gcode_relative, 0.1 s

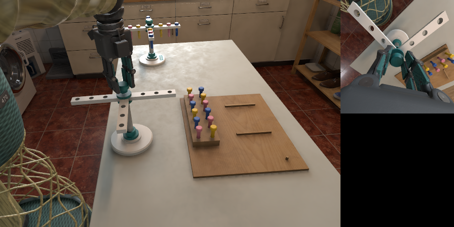R 534 2 227, 1 0 -100, 84 54 1, 34. Base. Camera 624 -602 573, 6 78 -62, 99 -10 -2

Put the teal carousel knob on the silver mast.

G91 G1 X0.4 Y0.2 Z0.0 A0.1 B-0.1 C-3.6 S24.8
